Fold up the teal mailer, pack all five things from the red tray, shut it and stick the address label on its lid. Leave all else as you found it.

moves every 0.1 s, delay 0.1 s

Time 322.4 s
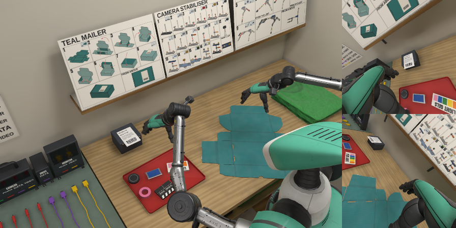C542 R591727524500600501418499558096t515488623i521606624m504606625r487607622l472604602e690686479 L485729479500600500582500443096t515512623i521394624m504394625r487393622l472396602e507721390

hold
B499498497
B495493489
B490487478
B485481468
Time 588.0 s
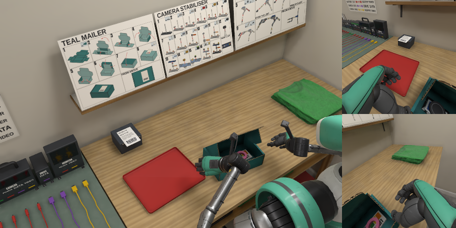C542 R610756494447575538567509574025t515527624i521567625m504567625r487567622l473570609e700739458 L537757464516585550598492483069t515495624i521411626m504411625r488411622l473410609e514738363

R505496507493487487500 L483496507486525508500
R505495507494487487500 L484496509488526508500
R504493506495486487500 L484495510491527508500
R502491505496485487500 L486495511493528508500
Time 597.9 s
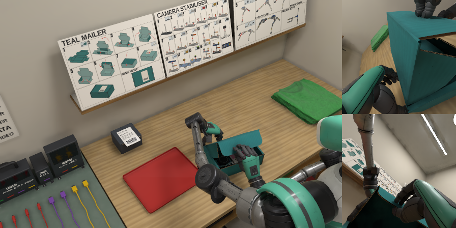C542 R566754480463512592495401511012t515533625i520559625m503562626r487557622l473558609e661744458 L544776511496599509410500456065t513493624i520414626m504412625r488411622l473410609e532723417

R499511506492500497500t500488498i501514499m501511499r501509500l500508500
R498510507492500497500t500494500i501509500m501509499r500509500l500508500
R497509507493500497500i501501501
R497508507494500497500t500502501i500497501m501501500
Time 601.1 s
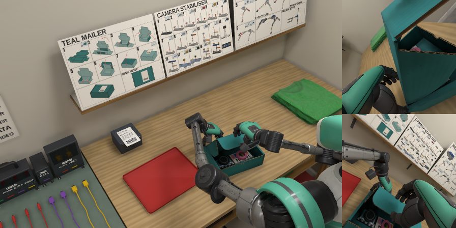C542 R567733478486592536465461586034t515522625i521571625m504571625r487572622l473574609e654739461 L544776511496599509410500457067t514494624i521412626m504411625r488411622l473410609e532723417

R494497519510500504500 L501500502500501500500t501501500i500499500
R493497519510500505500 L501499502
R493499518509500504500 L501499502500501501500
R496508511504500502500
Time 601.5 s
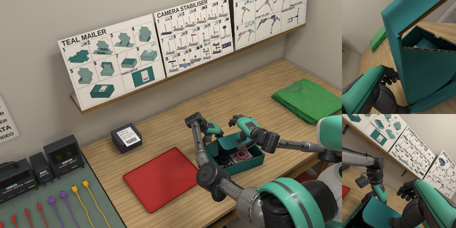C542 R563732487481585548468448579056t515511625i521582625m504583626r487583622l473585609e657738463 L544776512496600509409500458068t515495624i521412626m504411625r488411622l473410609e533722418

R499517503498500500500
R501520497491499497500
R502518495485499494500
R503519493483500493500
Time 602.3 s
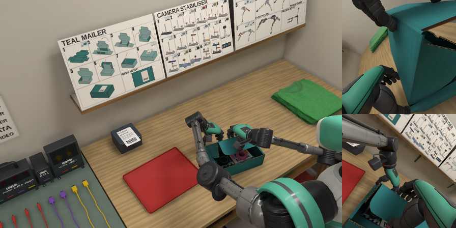C542 R565747485491597521464477590059t516509625i521583625m504584625r487583622l473585609e656741461 L544776512495599509409499458068t515495624i521412626m504411625r488411622l473410609e534722419

R500516500499500499500
R499514502502500501500
R499514503504500502500t499502499
R498514505504500502500i500499500m501498499
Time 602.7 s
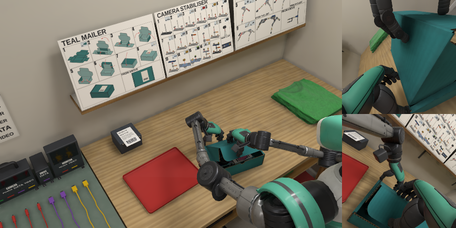C542 R565754485492598519463479591060t515509625i521583625m504584625r487583622l473585609e657742459 L544776512495599509409499458068t515495624i521412626m504411625r488411622l473410609e534722419

R498513506503500501500t499503499i500498500
R498513506t500504500
R498514506502500501500t500505500
R500515502505501502500m500499501
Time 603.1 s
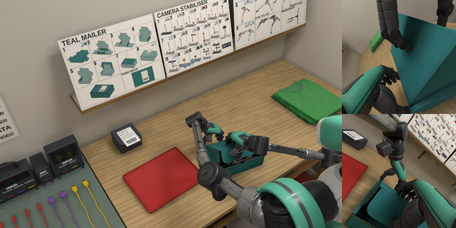C542 R564759487490597523463475590060t515508624i521583625m505583624r487583622l473585609e659744458 L544776512495599509409499458068t515495624i521412626m504411625r488411622l473410609e534722419

R502515497509501504500t500506500
R503514494509500504500t500507501
R503514493506500503500i499498501m499498501
R502509496503500501500t500507500
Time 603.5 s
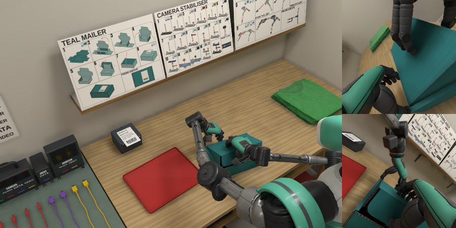C542 R564764486486593534465463586059t514510624i521583625m505584625r487583622l473585609e663747456 L544776512495599509409499458068t515495624i521412626m504411625r488411622l473410609e534722419

R501504499501500500500t501506500
Rt501504500i500499500m500498500r500499500l500499500
Rt501506499i500498499m500498499r500496500l500496500
Rt501508499i500497499m500497499 L500499501t500496500i500502500m500503500r500502500l500502500
R502501498497500499500 L498493504t500490500i500508500m500508500r500508500l500507500
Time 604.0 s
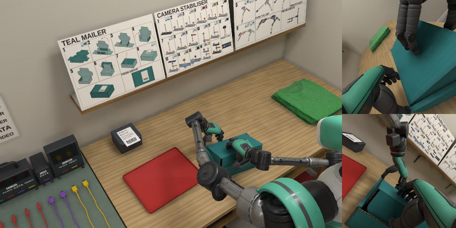C542 R564765485485592536465461585058t515511624i521584626m504585626r487581622l473582609e664748455 L544776512495599509409499458068t515495624i521412626m504411625r488411622l473410609e534722419

R503501496495500498500t500505500i500498500r500499500e499498503 L496485507t500494500i500511500m500511500r500511500l499510500
R502501496494500497500t500502500i500499500m500498500 L493482505t500495500i500509500m500505500r500506500l499507499
R501502497494500497500t499500500 L491483501t500496500m500505500r500505500l499501499
R501503497493500498500t500499500i501500500m500498500 L488483498l500500499
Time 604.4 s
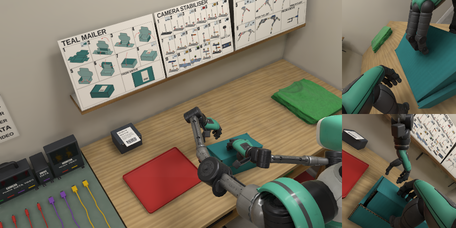C542 R565766484488595530464468588055t515515624i521584625m504585625r487580622l473581609e664747456 L542770514495599509409499458051t515487624i521422626m504420625r488420622l472421609e534718421

R501503497493500498500t500496500i500499500r500503500l500504500 L485483495t499500500i500501500m500501500l501500500
R501503498494500497500m500496499 L478478491500498499500t500496500i500504500m500501500l500501500
R500503499494500497500i500498500 L471474486501495498500t500499500i500501500
R500503499495500498500m500494499 L468477482502488496500t500496500i500502500e469504471
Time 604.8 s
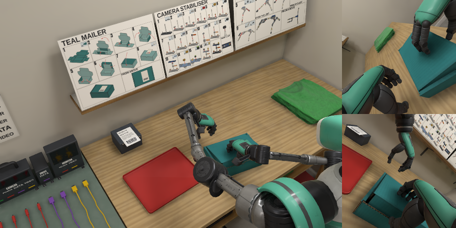C542 R566767483491597521463477590059t515511624i521584625m504586625r487582622l473585609e662747456 L534762511496599509410500456045t515484624i521425626m504422625r488422622l473421609e530716419

R500503499495500498500m500494500 L469482479502482494500t500501500i500498500
R501502499495500498500m500494500 L472487479503480494500t500501500
R501502499495500498500m500494500 L475490480503480494500t500501500
R501503499495500498500 L477492481503479493500
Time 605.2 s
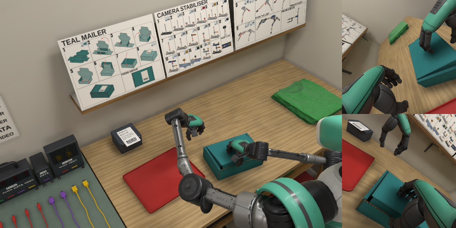C542 R566768482494599514463485591057t515511624i521582625m504584625r487583622l473585609e661747456 L521754503500599513425509435045t515483624i521424626m504423625r488422622l472421609e518719405

R500503500495500498500i500501500m500495500 L477492482503479493500
R500503500495500498500 L477491482503480494500
R500504500495500498500 L477491482503480494500
R500506500496500498500m500498500 L477492481503479493500
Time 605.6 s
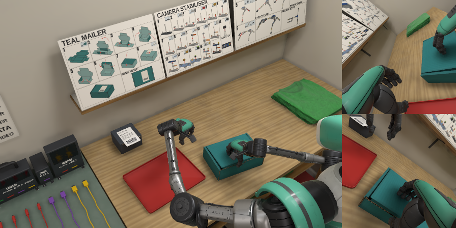C542 R566769482497600507462493592056t515511624i521583625m504581625r487583622l473585609e660747455 L511750495505598519449518416045t515483624i521423626m504423625r488422622l472421609e510723389

R500507499 L478492482502481494500
R500505499499500500500m500499500 L487495489501488496500
R501503500 L496498497
Rm500500501 L500500501500500500500
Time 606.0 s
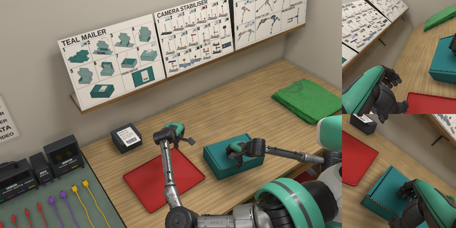C542 R566771481498600504462495592056t515511624i521583625m504581625r487583622l473585609e659747455 L504748489508597523471524407045t515483624i521423626m504423625r488422622l472421609e506723377

L500500501
Rm500501501
Rm500502500
Rm500503500
R500503501
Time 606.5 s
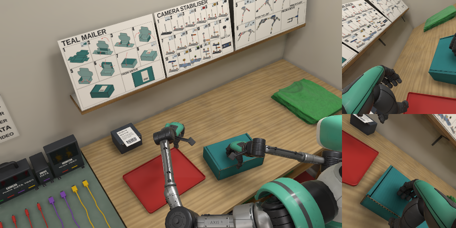C542 R566771481498600504462496592056t515511624i521583625m504581625r487583622l473585609e659747455 L504748489507597523471524407045t515483624i521423626m504423625r488422622l472421609e506723377

R500503501m500503501
hold
Rm500504501
hold
Rm500505501
hold
R500504501
Rm500506501
Rm500506502
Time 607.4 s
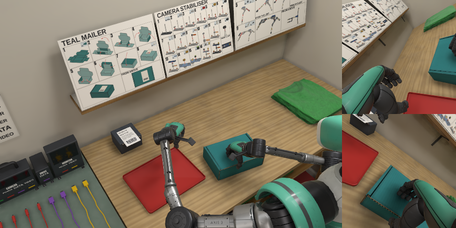C542 R566772481498600505462495592056t515511624i521583625m504581625r487583622l473585609e660747455 L504748489507597523471524407045t515483624i521423626m504423625r488422622l472421609e506723377

Ri500500501
R500504501m500506502
Rm500507502
hold
Lt500504501i501494501m500497501r500503499
Rm500507501 Lt500514501i501488501m501489501r500518491l502510499
Lt500521500i502477500m501479501r501533473l505528489
Ri500500499 Lt500522499i502478498m502476500r502533455l507539468
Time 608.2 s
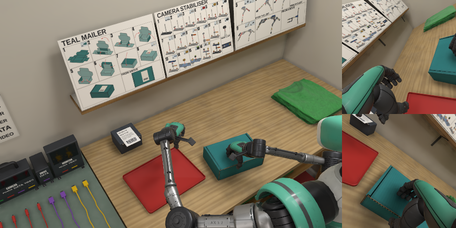C542 R566772481498600505462495592057t515511624i521583626m504582625r487583622l473585609e660747455 L504748489507597523471524407054t515488625i521418627m504420626r488428620l473423609e506723377

Lt500517498i502486498m502481499r502519455l504529455
Li501493498r500506472l501512464
Lr501500489l500501481
Lr500499497
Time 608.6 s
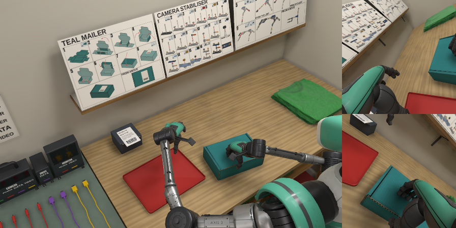C542 R566772481498600505462495592057t515511624i521583625m504584625r487583622l473585609e660747455 L504748489507597523471524407096t515511623i524396625m506395626r490460570l478462566e506723377

Lr501500498
Rm500505502 Lr500500499l501500499
hold
hold
R503480503498498499500t500506500i500494500m500496500r500494500l500494500 L490500497502494500500t500490501i500509501m500505500
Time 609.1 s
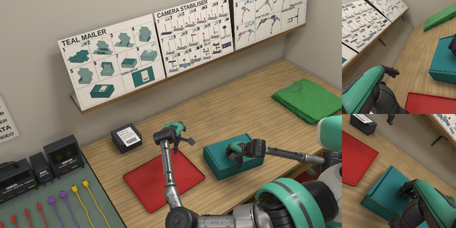C542 R566772481498600505462495592057t515511624i521583625m504584625r487583622l473585609e659747455 L504748489507597523471524407096t515512623i524395624m507394626r490460566l479461560e506723377

R508458507498495499500t500512500i500488500m500489500r500489500l500489500 L480499492503487500500t500484501i500514501m500511500
R515458514500488501500t500512500i500488500r500488500l500488500e516486518 L476498489504485501500t500485501i500514501m500511500
R522474519501481501500t500511500i500489500m500488499r500488500l500488500 L477498489504485501500t500488500i500511500m500511500
R527486522501478501500t500508500i500496500m500493500r500495500l500495500 L479497490504485501500t500488500i500511500m500512500
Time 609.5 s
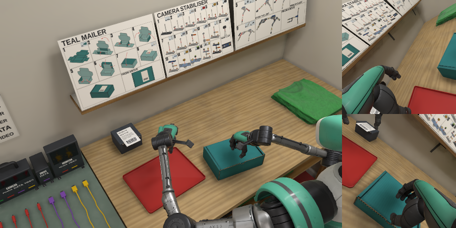C542 R570758485497600504451495587036t515522624i521571625m504574625r487572622l473574609e662744459 L496748486502596528487528405075t515497624i524409626m507404625r490460566l479461560e505722370

R528493523500477501500t500502500i500496500m500495500r500495500l500496500 L479497490505485501500t500486500i500511500m500512500e495490480
R527496523500477501500t500502500i500497500m500496500 L478499490504486501500t500487500i500511500m500512500e496491481
R526497523500478501500i500499500m500499500 L477499490504486500500t500489500i500512500m500512500
R526497523500478501500t501510498i500496499m500498499 L477498490504485500500t500492500i500510500m500512500
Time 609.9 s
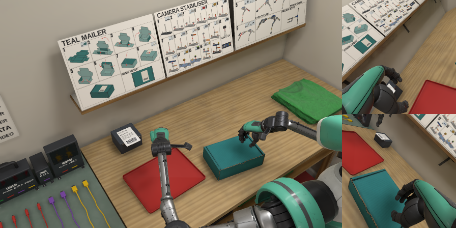C542 R582755495495600503424494565025t515526624i521566625m504567625r487566622l473569609e679740464 L486746482494594534508534406046t515482624i524422626m507419626r490460566l479461560e503719361

R527497523501478501500t500499500i500501500m500501500 L477498490504485501500t500498500i500506500m500507500
R527497523501478501500t500506499i500497500m500498500 L478498490504486501500t500498500i500503500m500506500
R527497524500477501500t499497501i500501501m500499501 L478498490504485501500t500498499i500503499m500502499l500499499
R526496524500477501500t500503500i500499500m500499500 L478498491505485501500t501492499i500505499m500504499r500500498l500499498
